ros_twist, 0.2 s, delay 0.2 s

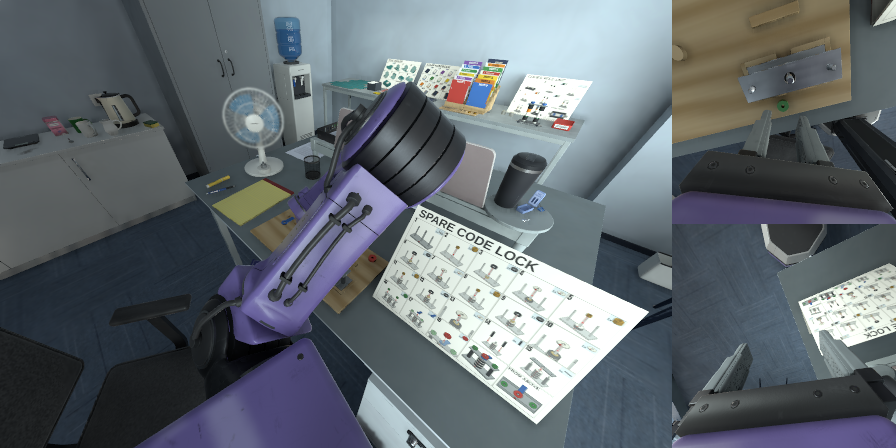R 461 -164 462, 0 0 -100, 0 100 0, 94. L 280 456 92, 0 0 -100, -25 -97 0, 36. Base. Head 56 42. Camera 97 69 627, 42 62 -67, 83 -56 0

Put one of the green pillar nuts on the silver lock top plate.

right_twist: {linear: {x: 0.000, y: 0.000, z: 0.000}, angular: {x: 0.00, y: 0.00, z: 0.00}}
right_gripper: {position: 0.094}
left_twist: {linear: {x: -0.002, y: 0.001, z: -0.052}, angular: {x: -0.03, y: 0.00, z: 0.69}}
left_gripper: {position: 0.036}
cmd_vel: {linear: {x: 0.000, y: 0.000}, angular: {z: 0.00}}
head: {pan: 0.00, tilt: 0.00}
